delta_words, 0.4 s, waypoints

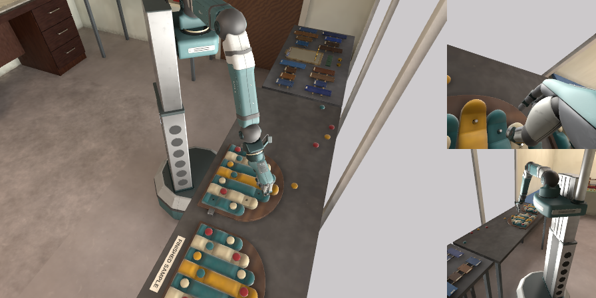R 170 909 618, 0 100 0, 41 0 -91, 23, tips 15 20 124, 15 73 125, 6 44 73. Base. Camera 997, 2 74 67, 100 -2 0

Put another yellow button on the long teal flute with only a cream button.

R right 142 down 23 away 65 ccw 13 open 1t500500500i500500500m500500501 B500500500
